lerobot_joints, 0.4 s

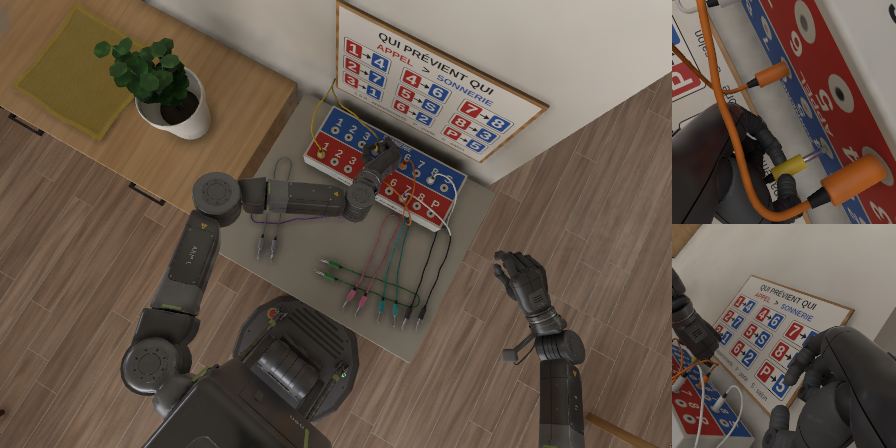R joints 99 46 -123 70 38 52 56, 611 -173 197, 33 72 -60, 25 55 80, 10, tips 17 29 106, 18 65 108, 6 43 74, -10 41 66, -21 39 60. L joints 79 30 -93 81 9 -63 11, 691 220 104, 55 74 -40, -76 64 13, 2, tips 19 -35 106, 18 -58 107, 6 -45 62, -10 -44 56, -22 -42 51. Torso joints 271. Base. Camera 339 71 1050, 12 10 -99, 64 -77 0
{"right_j1.pos": 98.7, "right_j2.pos": 46.1, "right_j3.pos": -123.3, "right_j4.pos": 69.7, "right_j5.pos": 37.5, "right_j6.pos": 51.7, "right_j7.pos": 55.7, "right_grip.pos": 11, "right_thumb_x.pos": 17.3, "right_thumb_y.pos": 28.6, "right_thumb_z.pos": 106.1, "right_index_x.pos": 17.7, "right_index_y.pos": 64.9, "right_index_z.pos": 107.9, "right_middle_x.pos": 5.8, "right_middle_y.pos": 43.1, "right_middle_z.pos": 74.1, "right_ring_x.pos": -10.0, "right_ring_y.pos": 40.7, "right_ring_z.pos": 65.6, "right_little_x.pos": -21.0, "right_little_y.pos": 39.3, "right_little_z.pos": 59.6, "left_j1.pos": 79.2, "left_j2.pos": 29.9, "left_j3.pos": -93.2, "left_j4.pos": 80.8, "left_j5.pos": 9.3, "left_j6.pos": -62.6, "left_j7.pos": 10.6, "left_grip.pos": 2, "left_thumb_x.pos": 18.6, "left_thumb_y.pos": -34.7, "left_thumb_z.pos": 105.6, "left_index_x.pos": 18.5, "left_index_y.pos": -57.8, "left_index_z.pos": 107.4, "left_middle_x.pos": 6.4, "left_middle_y.pos": -45.3, "left_middle_z.pos": 62.3, "left_ring_x.pos": -10.2, "left_ring_y.pos": -43.5, "left_ring_z.pos": 55.7, "left_little_x.pos": -22.4, "left_little_y.pos": -41.6, "left_little_z.pos": 50.8, "t1.pos": 270.8, "forward.pos": 0.0, "left.pos": 0.0, "turn_left.pos": 0.0}

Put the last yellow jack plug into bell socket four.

{"right_j1.pos": 98.7, "right_j2.pos": 46.1, "right_j3.pos": -123.3, "right_j4.pos": 69.7, "right_j5.pos": 37.5, "right_j6.pos": 51.7, "right_j7.pos": 55.7, "right_grip.pos": 11, "right_thumb_x.pos": 17.3, "right_thumb_y.pos": 28.6, "right_thumb_z.pos": 106.0, "right_index_x.pos": 16.9, "right_index_y.pos": 64.8, "right_index_z.pos": 107.8, "right_middle_x.pos": 5.7, "right_middle_y.pos": 43.2, "right_middle_z.pos": 74.3, "right_ring_x.pos": -10.0, "right_ring_y.pos": 41.0, "right_ring_z.pos": 65.3, "right_little_x.pos": -21.5, "right_little_y.pos": 39.3, "right_little_z.pos": 59.1, "left_j1.pos": 78.3, "left_j2.pos": 29.7, "left_j3.pos": -93.3, "left_j4.pos": 80.0, "left_j5.pos": 8.3, "left_j6.pos": -62.0, "left_j7.pos": 11.2, "left_grip.pos": 0, "left_thumb_x.pos": 19.7, "left_thumb_y.pos": -44.6, "left_thumb_z.pos": 100.9, "left_index_x.pos": 20.7, "left_index_y.pos": -46.7, "left_index_z.pos": 100.6, "left_middle_x.pos": 6.4, "left_middle_y.pos": -45.2, "left_middle_z.pos": 62.4, "left_ring_x.pos": -10.2, "left_ring_y.pos": -43.2, "left_ring_z.pos": 55.3, "left_little_x.pos": -21.4, "left_little_y.pos": -41.8, "left_little_z.pos": 50.4, "t1.pos": 270.7, "forward.pos": 0.1, "left.pos": -0.1, "turn_left.pos": 0.0}
